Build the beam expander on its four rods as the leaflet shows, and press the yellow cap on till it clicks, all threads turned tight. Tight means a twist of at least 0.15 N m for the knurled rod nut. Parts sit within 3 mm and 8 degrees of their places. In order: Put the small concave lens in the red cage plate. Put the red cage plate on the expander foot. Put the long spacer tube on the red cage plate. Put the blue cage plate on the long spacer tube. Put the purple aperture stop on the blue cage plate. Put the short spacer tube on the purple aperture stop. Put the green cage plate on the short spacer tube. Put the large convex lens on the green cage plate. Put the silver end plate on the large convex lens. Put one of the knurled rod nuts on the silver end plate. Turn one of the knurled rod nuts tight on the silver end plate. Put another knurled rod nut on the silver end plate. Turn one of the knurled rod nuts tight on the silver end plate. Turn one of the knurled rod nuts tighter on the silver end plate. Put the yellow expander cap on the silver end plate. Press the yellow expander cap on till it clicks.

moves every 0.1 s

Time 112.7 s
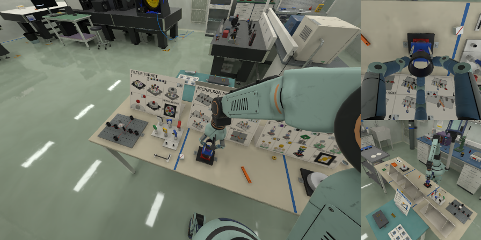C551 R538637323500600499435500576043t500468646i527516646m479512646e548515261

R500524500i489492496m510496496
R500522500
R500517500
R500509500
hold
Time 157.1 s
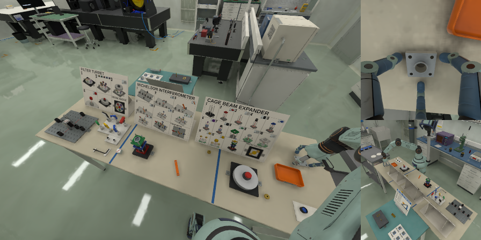C551 R676674313500600500424500565080t500452646i541524646m459524646e617561272

hold
Rt500505500i496497500m504498500
Rt500505500i496498500m504498500
Rt500505500i496498500m504497500
Rt500505500i496498500m504497500
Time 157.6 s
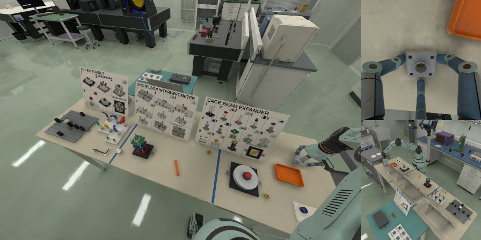C551 R676674313500600500424500565065t500460646i536521647m465520647e617561272

Rt500501500i496498500m504497500
Rt500499500i501500500m504498500
Ri501500500m504498500
Rm504498500
Rm504498500
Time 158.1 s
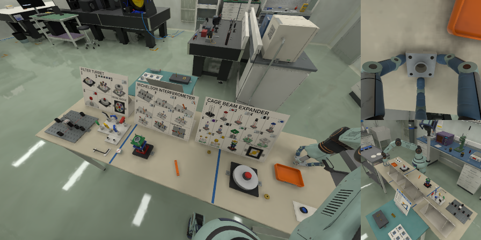C551 R676674313500600500424500565061t500459647i536521647m470517647e617561272

Rm504498500
Rm504498500
Rm504498500
Rm504498500
Rm501499500
